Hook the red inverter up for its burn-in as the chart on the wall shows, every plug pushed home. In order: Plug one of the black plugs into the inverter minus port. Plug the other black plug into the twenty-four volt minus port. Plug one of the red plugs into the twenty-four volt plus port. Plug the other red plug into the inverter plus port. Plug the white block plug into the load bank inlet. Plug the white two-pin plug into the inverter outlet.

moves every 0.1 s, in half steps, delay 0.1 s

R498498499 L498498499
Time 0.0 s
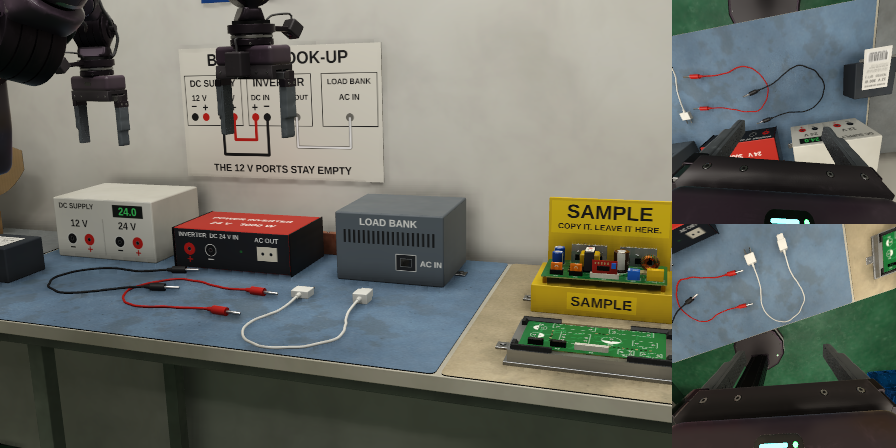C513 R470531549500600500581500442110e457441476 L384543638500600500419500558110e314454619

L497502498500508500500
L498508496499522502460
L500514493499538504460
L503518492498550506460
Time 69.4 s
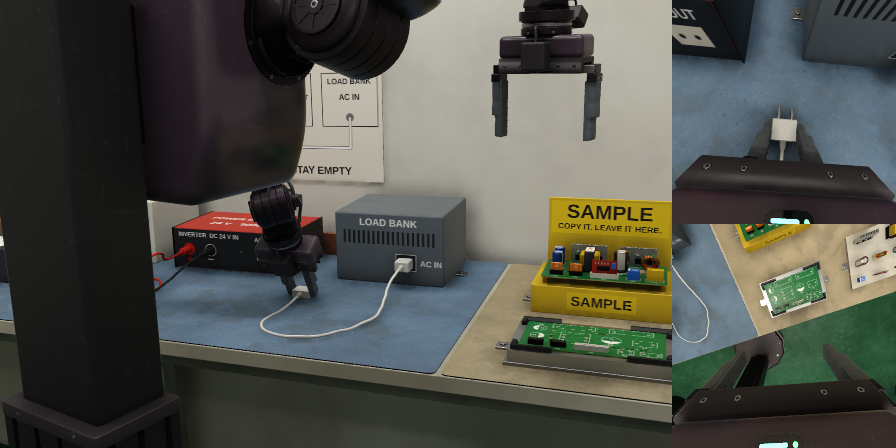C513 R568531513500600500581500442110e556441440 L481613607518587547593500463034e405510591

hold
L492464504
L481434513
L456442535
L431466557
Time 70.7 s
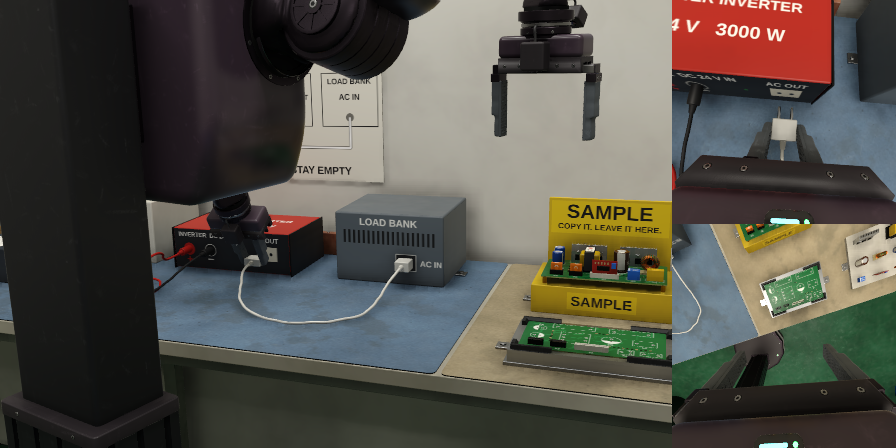C513 R568531513500600500581500442110e556441440 L456603630518587547593500463034e380501586

hold
hold
hold
L504498512498500499500
L508498527
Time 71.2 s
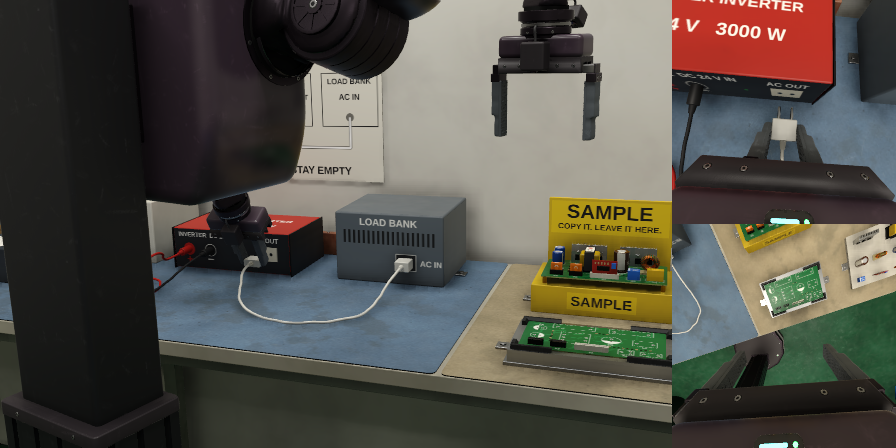C513 R568531513500600500581500442110e556441440 L456603631518587547593500463034e380501586

L509498529e524494512
L510498524e522496510
L510496521
L512496528
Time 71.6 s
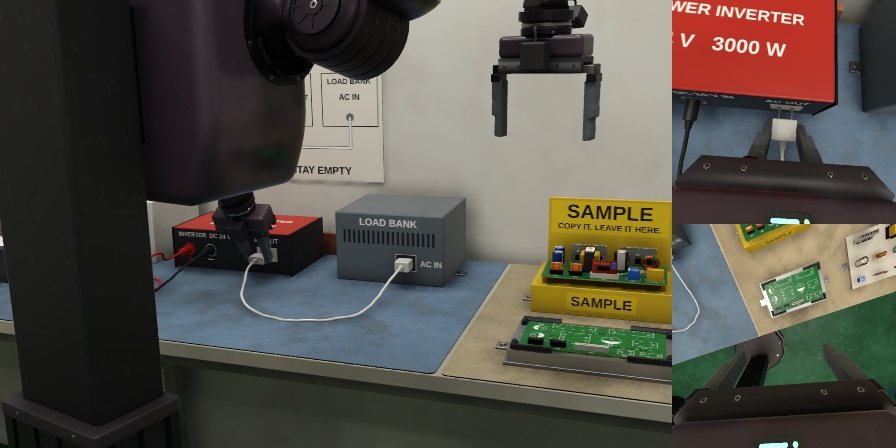C513 R568531513500600500581500442110e556441440 L458603636518587545593500463034e383501587

L511500532
L511500530
L511500530
L509498526
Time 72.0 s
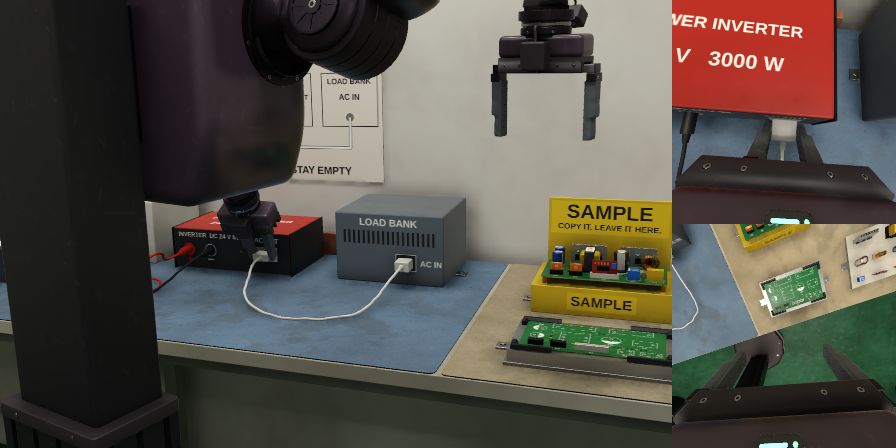C513 R568531512500600500581500442110e556441440 L459603640518588544593500463034e386501588

L508498527
hold
hold
hold
L505498518
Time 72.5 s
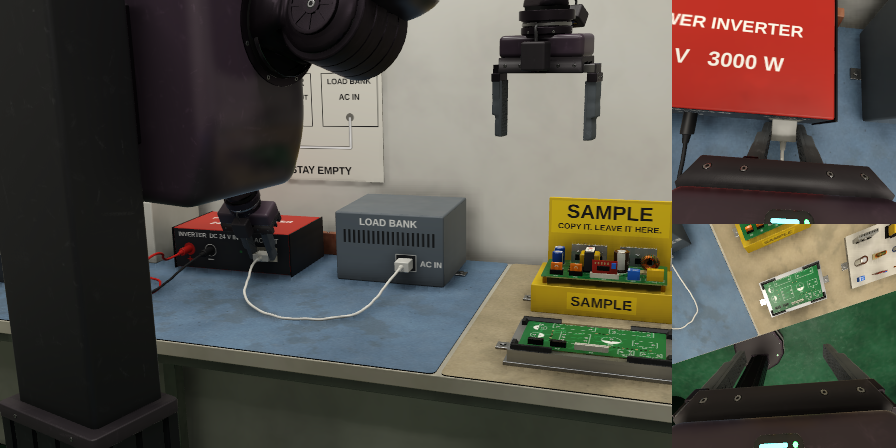C513 R568531512500600500581500442110e556441441 L459603640518588544593500463034e387501589

L503498510
L500498500
L497498493
L497498493
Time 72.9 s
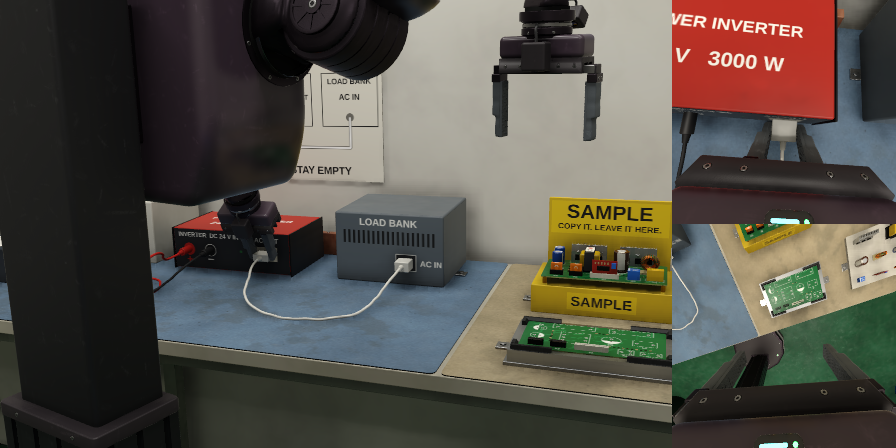C513 R569531513500600500581500442110e556441441 L460604640518588545593500463034e386501588

L497496493
hold
hold
L497496493500500500519
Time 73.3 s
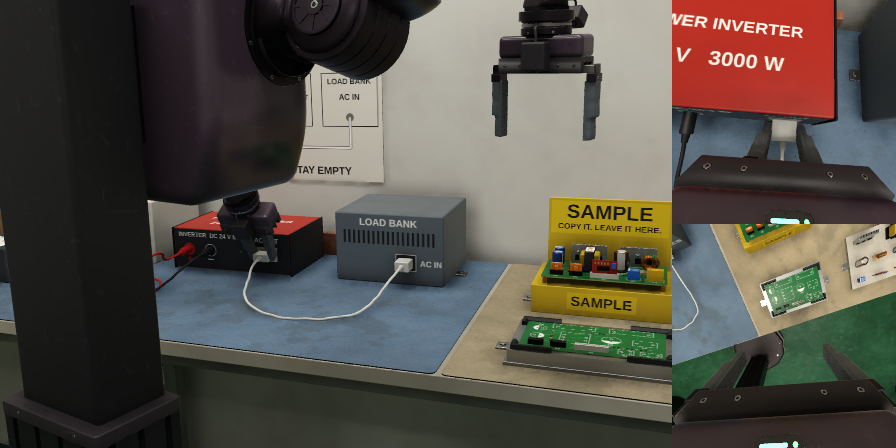C513 R568531513500600500581500442110e556441440 L459604640519587546593500463034e385501588

hold
hold
hold
hold
hold
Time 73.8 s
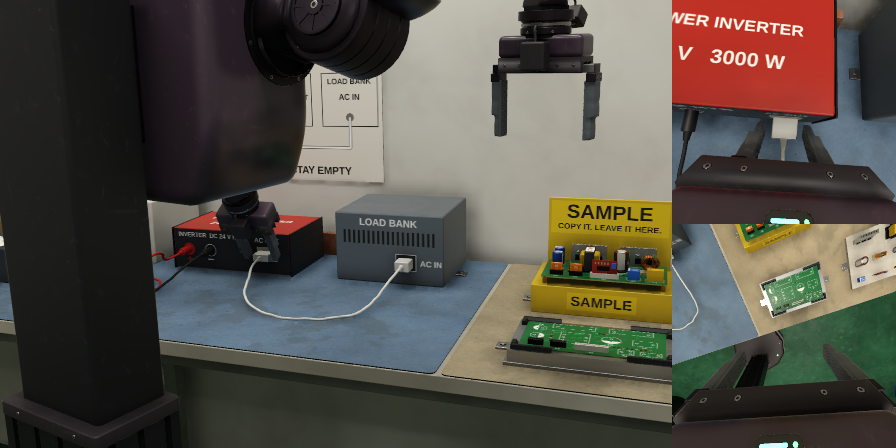C513 R568531513500600500581500442110e556441440 L459603639518587545593500463053e385501588

L500496497
L496474488
L490446476501500498506
L486428468
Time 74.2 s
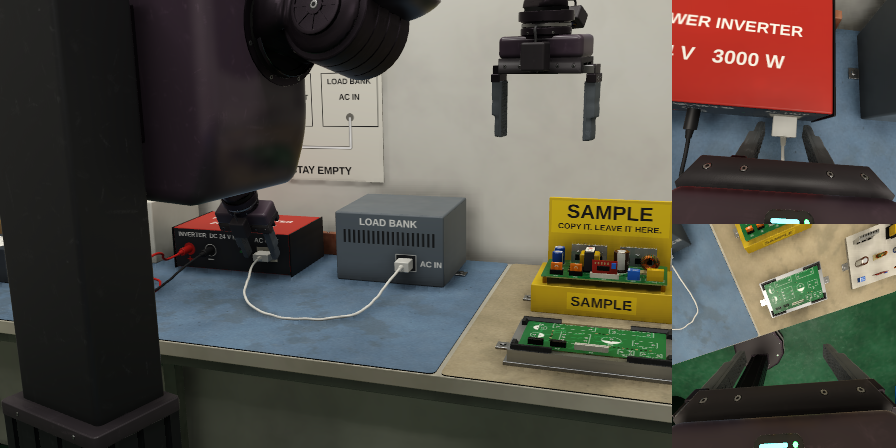C513 R568531513500600500581500442110e556441440 L459601638519587545593500463053e383500587

L485422462500500500517
L483420461
L483424461
L485434465
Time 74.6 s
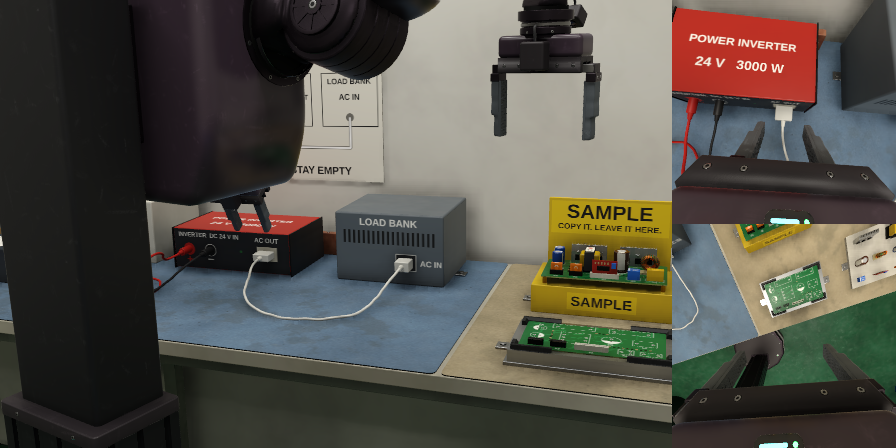C513 R568531513500600500581500442110e556441440 L456587632519587546593499463054e374495583

L489446470e486480492
L494468481e497484498
Le503494502
hold
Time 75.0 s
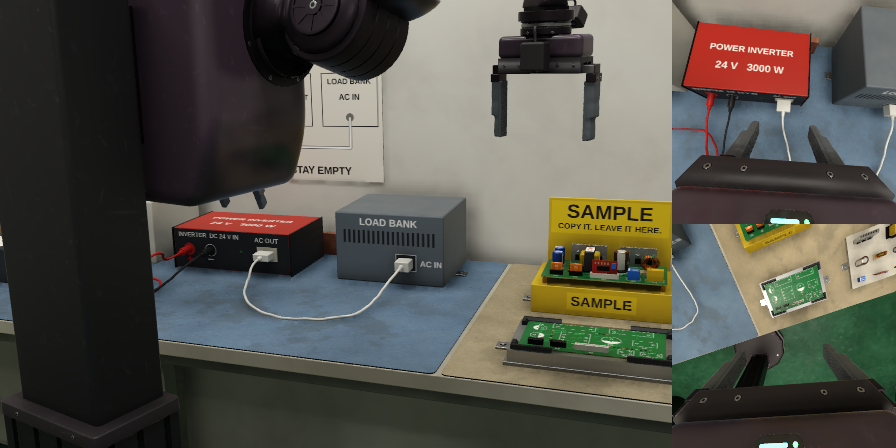C513 R568531513500600500581500442110e556441440 L453573625519587546593499463070e369492580

hold
hold
hold
hold
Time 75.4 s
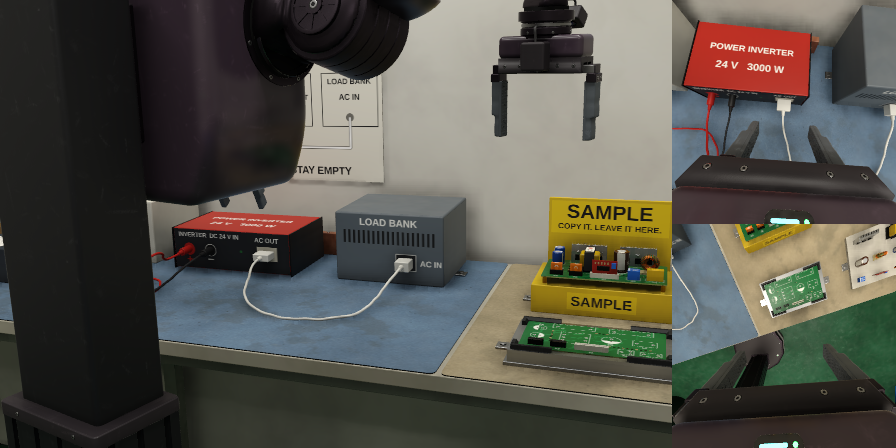C513 R568531513500600500581500442110e556441440 L453573625519587546593499463070e369492580

L500498497
L500498497
hold
hold
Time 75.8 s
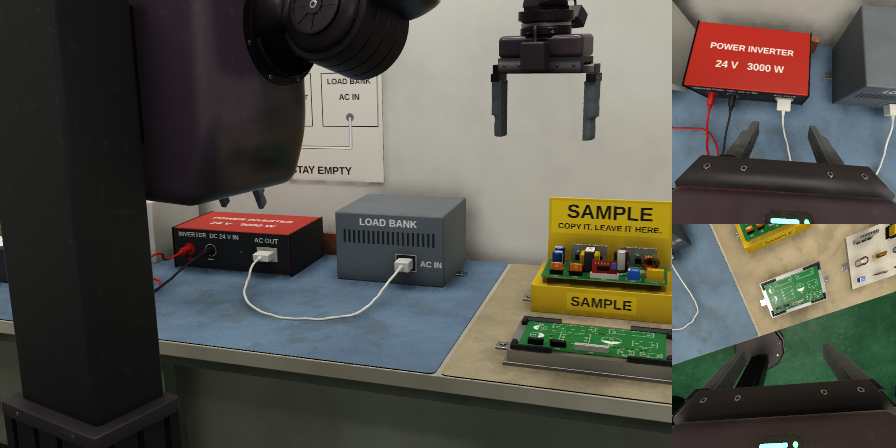C513 R568531513500600500581500442110e556441440 L453573625519587546593499463070e369492580

hold
hold
hold
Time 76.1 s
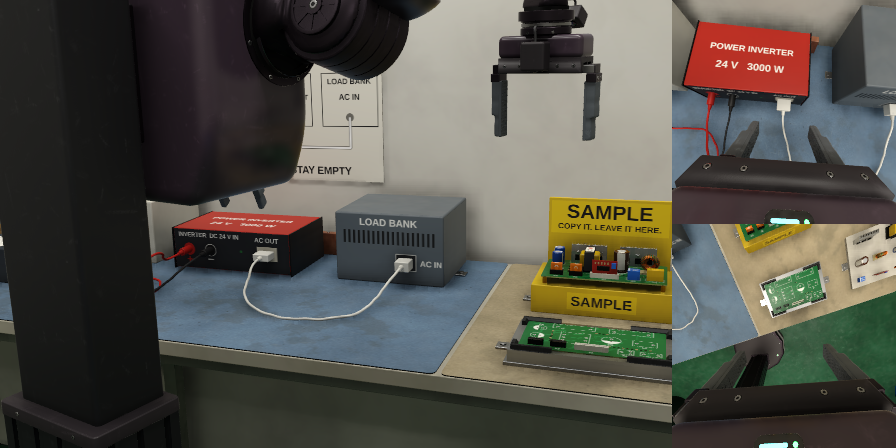C513 R568531513500600500581500442110e556441440 L453573625519587546593499463070e369492580

hold
hold
hold
hold
hold
hold
hold
L500498497
done
